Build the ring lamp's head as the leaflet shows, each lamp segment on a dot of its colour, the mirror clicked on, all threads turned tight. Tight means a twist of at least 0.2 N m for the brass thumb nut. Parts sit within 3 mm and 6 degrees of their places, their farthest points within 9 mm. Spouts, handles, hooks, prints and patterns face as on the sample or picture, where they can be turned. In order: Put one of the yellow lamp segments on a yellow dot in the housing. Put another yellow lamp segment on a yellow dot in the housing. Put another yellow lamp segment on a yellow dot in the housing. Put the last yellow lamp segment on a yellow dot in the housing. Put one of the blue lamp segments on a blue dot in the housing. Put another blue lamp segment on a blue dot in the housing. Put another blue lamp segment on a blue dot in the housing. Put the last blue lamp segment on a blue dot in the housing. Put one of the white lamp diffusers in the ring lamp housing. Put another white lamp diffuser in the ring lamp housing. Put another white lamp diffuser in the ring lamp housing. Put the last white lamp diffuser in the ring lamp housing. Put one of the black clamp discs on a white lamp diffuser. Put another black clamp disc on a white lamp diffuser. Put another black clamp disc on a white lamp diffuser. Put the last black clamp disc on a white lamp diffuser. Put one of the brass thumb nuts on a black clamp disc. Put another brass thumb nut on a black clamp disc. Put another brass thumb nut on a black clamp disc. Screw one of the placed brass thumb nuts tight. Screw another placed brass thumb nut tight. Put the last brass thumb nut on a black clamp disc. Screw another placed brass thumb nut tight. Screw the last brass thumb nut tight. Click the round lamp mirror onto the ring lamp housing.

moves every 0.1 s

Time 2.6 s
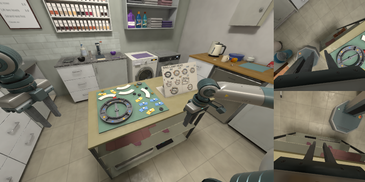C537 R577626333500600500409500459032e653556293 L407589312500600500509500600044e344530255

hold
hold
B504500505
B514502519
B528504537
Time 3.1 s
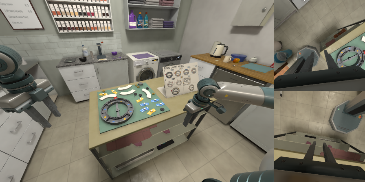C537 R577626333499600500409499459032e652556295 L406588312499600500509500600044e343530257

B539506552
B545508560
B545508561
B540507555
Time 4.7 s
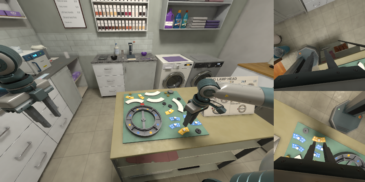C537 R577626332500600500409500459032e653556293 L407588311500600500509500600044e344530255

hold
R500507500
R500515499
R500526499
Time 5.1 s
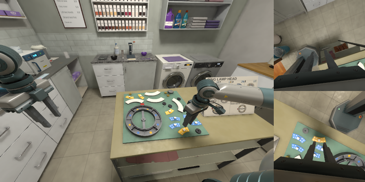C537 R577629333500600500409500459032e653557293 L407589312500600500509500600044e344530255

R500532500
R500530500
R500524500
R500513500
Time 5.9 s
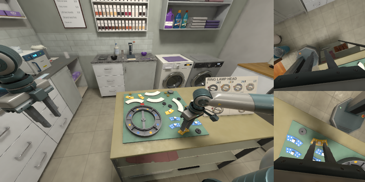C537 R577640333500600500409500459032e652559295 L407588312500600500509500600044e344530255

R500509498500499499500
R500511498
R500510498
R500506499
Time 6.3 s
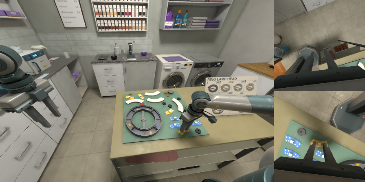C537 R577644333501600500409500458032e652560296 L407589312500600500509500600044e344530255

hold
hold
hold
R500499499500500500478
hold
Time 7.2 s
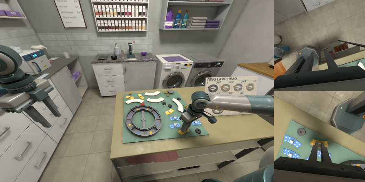C537 R577644333501600500409500458013e651560296 L407589312500600500509500600044e344530255

R499472500501500500506
R499460500500501500500
R491456506500504500500
R478460516500509500500e484487528
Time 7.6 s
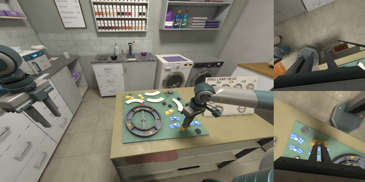C537 R576631334500600501408500461013e652558295 L407588312500600500509500600044e344530255

R464472528500514500500e472485547
R453486537499519500500
R447496542500521500500
R444502543500522500500
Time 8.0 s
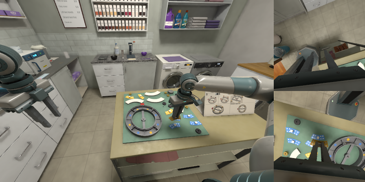C537 R560626347501600499402501482013e640553313 L407589312500600500509500600044e344530255

R444503543501523500500
R444504543501523501500
R444503544501523501500e445499546
R444503544501523501500e443498542
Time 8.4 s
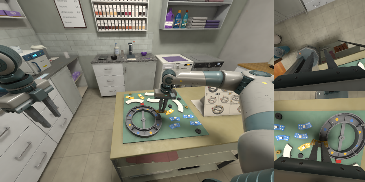C537 R541628362500600499400501509013e622553331 L407589311500600500509500600044e344530255

R446503543502522500500e442497538
R450503540502520500500
R458502533502517500500
R469502524501513501500
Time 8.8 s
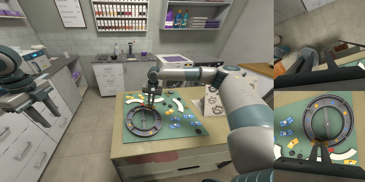C537 R524629375501600499405501532013e604552343 L407589311500600500509500600044e344530255

R482501515501508501500
R492500507
hold
R500499500
hold
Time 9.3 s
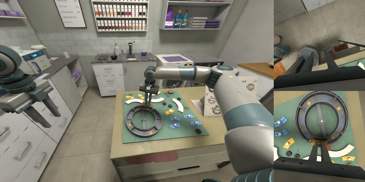C537 R521630378500600500407500537013e599553345 L407589311500600500509500600044e344530255

hold
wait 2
R502499499
hold
hold
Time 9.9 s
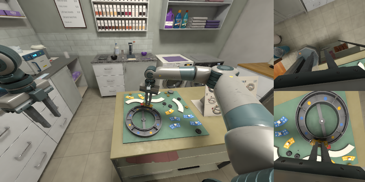C537 R521630378500600500407500537013e599553345 L407589311500600500509500600044e344530255

hold
hold
R501507499
R501515499
R502522499
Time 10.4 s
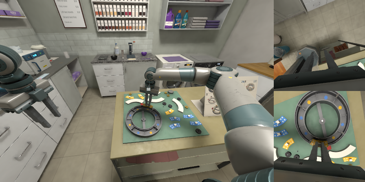C537 R521633378500600500407500537013e599554345 L407589311500600500509500600044e344530255

R502523499
R502521499
R501518498
R500515499
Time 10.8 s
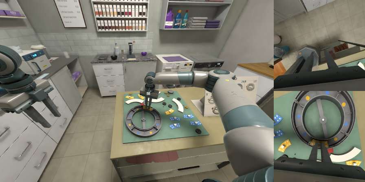C537 R522640378500600500407500537013e599558345 L407589311500600500509500600044e344530255

R500513499
R501509499
hold
hold
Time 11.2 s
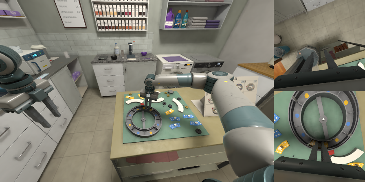C537 R522643378500600500407500537013e599560345 L407589311500600500509500600044e344530254

hold
R500498499500500500511
R500496499
R500489499
R500479500
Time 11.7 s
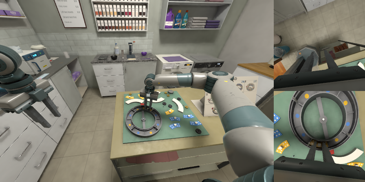C537 R522642378500600500407500537024e599560345 L407589311500600500509500600044e344530255

R499466501
R494459505e492479503
R482464517500498500500e476480509
R468475530500496500500
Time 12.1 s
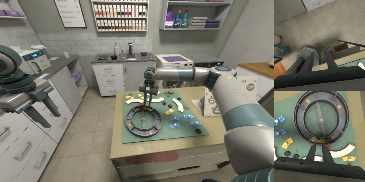C537 R519630381500600500407500536024e597553346 L407588311500600500509500600044e344530255

R457488541500495500500
R452497546500494500508
R451502547501494500500
R451504547501494500500
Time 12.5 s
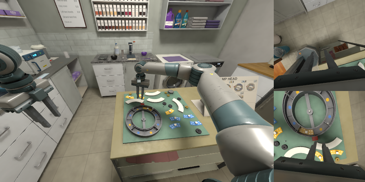C537 R504628396500600499405500530024e577553352 L407588311500600500509500600044e344529254

R454509545502495500500
R457515542502495500500
R463523536502496500500
R470527530501497500500
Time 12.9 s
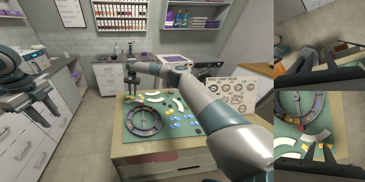C537 R489632410500600499403501524032e552557354 L407588311500600500509500600044e344529254

R478525522
R485520515502499500500
R493511508502499500500
R498505503
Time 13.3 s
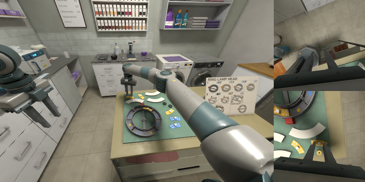C537 R482640417501600499403501523032e537563352 L407588311500600500509500600044e345529254

hold
hold
hold
R503504499
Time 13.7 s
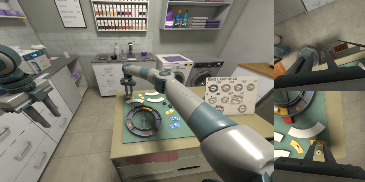C537 R482640417501600500403501522032e536563352 L407588311500600500509500600044e344529254

R504509498500499501500
R504511498
R503510498
hold
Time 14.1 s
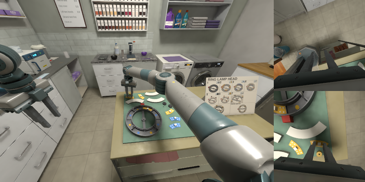C537 R483644417500600500402500521032e537565352 L407588311500600500509500600044e344529254

R501503498500500500478
R501500499
hold
hold
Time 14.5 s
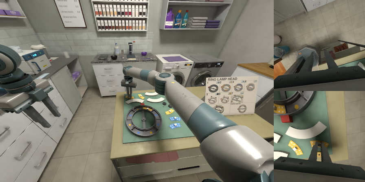C537 R483644417500600500402500521013e537566352 L407588311500600500509500600044e344529254

R502497498
R502489498500500500497
R502478498500500500506
R501465497
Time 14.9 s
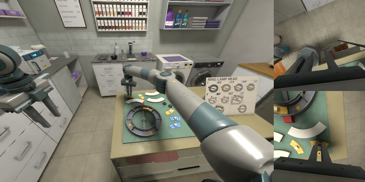C537 R483640417500600500402500521013e538564352 L407588311500600500509500600044e344529254

R501456493500502500500
R502457480500507500500
R504465464500512500500
R506479449500518500500
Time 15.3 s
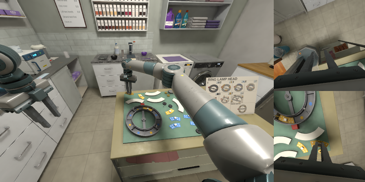C537 R483627410500600501405500530013e546555353 L407588311500600500509500600044e345529254

R507491438499522500500
R506500431499525500500e541493500
R506503427498526500500e535495499
R505504426498527500500e530495498
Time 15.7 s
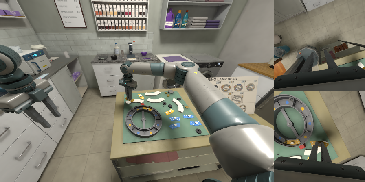C537 R484626387500600501417500556013e561552354 L407589311500600500509500600044e344530254

R506504425498527501500
R506504425499527500500
R506504425499527500500
R505504429499526500500
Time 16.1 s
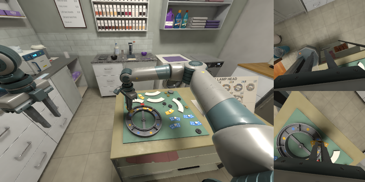C537 R486628362500600501439499579013e569550353 L407589311500600500509500600044e344530254

R505504435499524500500
R504503447499520500500e501499500
R503502460499515500500e498498500
R502501475499509500500
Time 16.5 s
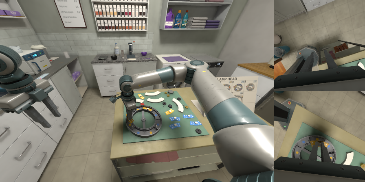C537 R487629345500600501459499591013e571549353 L407588311500600500509500600044e344529255

hold
hold
hold
hold
R501507499
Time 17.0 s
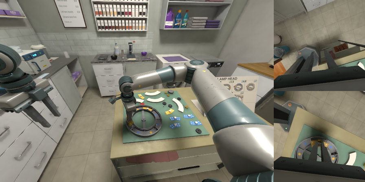C537 R487629343501600500461500592013e570549353 L407588311500600500509500600044e344529255

R501514499
R501522498
R501523499500500501500
R501522499
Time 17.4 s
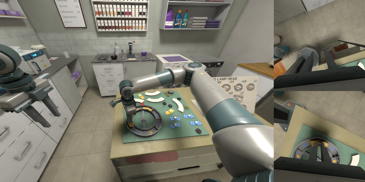C537 R487635343501600500460500592013e570553353 L407588311500600500509500600044e344529255

R501519499
R501516499
R501514499
hold
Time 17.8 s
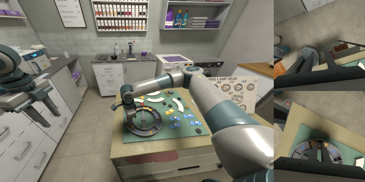C537 R487642343500600500461500592013e570558353 L407588311500600500509500600044e344529255

hold
hold
hold
R501499499500500500511
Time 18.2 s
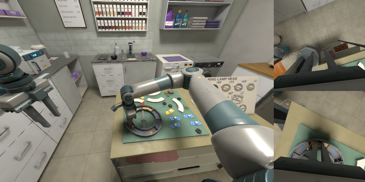C537 R487642343500600500461500592016e570558353 L407588311500600500509500600044e344529255

R501497499
R501489499
R501479500
R502466503
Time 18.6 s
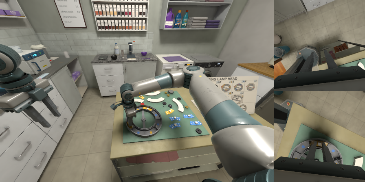C537 R487638343500600500461500592024e570556353 L407588311500600500509500600044e344529255

R503459508
R508463524500499500500e510476497
R513474542500498500500
R518487557500497500500
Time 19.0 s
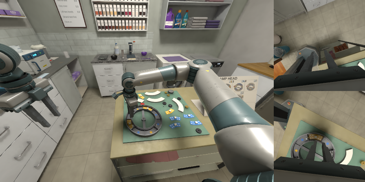C537 R490626353500600500459500591024e574548353 L407588311500600500509500600044e344529255

R520496564500496500508
R521501567500496500500
R521502567501496500500
R521502567501496500500
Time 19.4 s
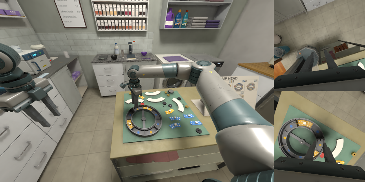C537 R497626376500600499455501589032e578550352 L407587311500600500509500600044e344529254

R521502567501496500500
R521502567501496500500e488505503
R520503567502496500500e482504504
R519508564502496500500
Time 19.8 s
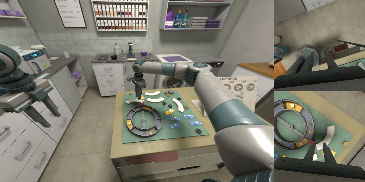C537 R504628399500600499451501587032e575552352 L407588311500600500509500600044e344529254

R518515558
R515522550501498500500
R513526541501498500500
R509525530
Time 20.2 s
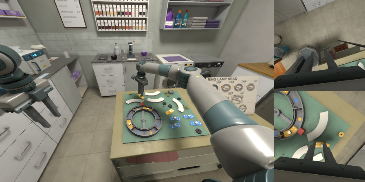C537 R509636416500600498448501586032e567557353 L407588311500600500509500600044e344529254

R506520521
R503512512
hold
hold
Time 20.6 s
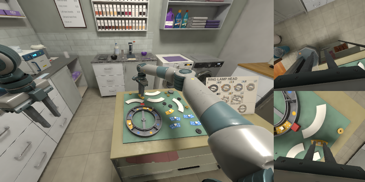C537 R510640420500600499448501585032e562561354 L407588311500600500509500600044e344529254

hold
R501504498
R501508499
R501511499
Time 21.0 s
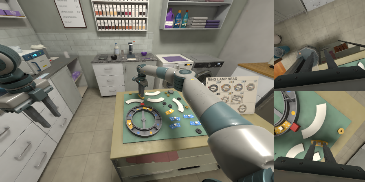C537 R510642420500600499448500585032e562562354 L407588311500600500509500600044e344529254

R501510499
hold
R501502499501500500478
hold
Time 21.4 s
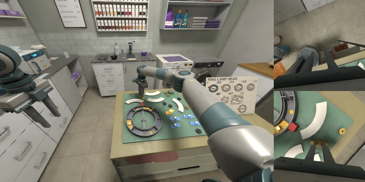C537 R510644420500600500448500585014e562563354 L407588311500600500509500600044e344529254

hold
hold
R501497499
R501489498500500500497
R500479498500500500506
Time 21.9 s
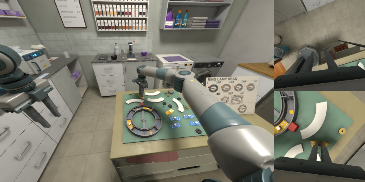C537 R510643420500600500448500585013e562563353 L407588311500600500509500600044e344529254

R500465498500501500500
R500456496500503500500
R499456488500512500500
R498464479500522500500
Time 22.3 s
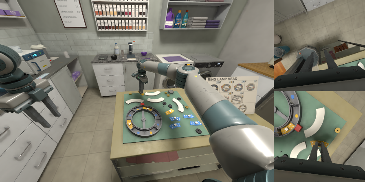C537 R510630419500600501452500588013e565556354 L407588311500600500509500600044e344529254

R496479472499531500500
R495492468499535500500
R495500467499537500500
R495503466500538500500
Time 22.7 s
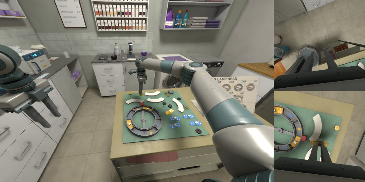C537 R508626410501600500489500599013e571552353 L407588311500600500509500600044e344529254

R495502466500538501500
R495502466500538501500e512495498
R495502466499538501500e510495498
R495502466499538500500e506497499
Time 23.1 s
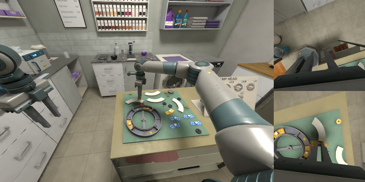C537 R506627398500600501534499594013e577550352 L407588311500600500509500600044e344529254

R494502467499538500500e507498498
R494502467500538500500
R494502467500538500500
R495503467500538500500
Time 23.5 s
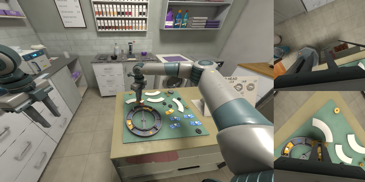C537 R503628387500600501572499570013e580549351 L407588311500600500509500600044e344529254

R496502470499534500500
R497502476499527500500
R498500485499517500500
hold
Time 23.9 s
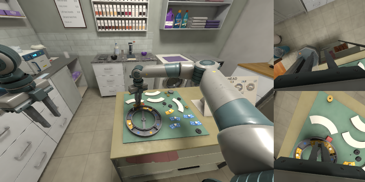C537 R502629379500600500591500541013e581549351 L407588311500600500509500600044e344529255

R500499497
hold
hold
R501507499
R501515499501500501500
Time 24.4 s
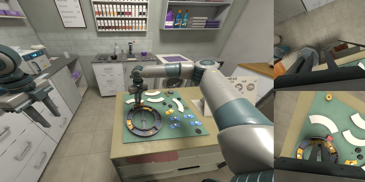C537 R502629378500600499592500539013e581549351 L407588311500600500509500600044e344529255

R501522499
R501524499
R500522498
R500519499
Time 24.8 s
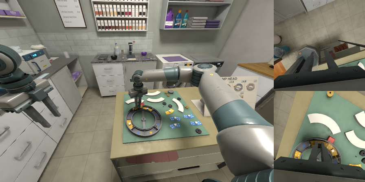C537 R502637378500600500592500539013e581553351 L407588311500600500509500600044e344529254

R500516498
R501513499
R501508499
R501504499
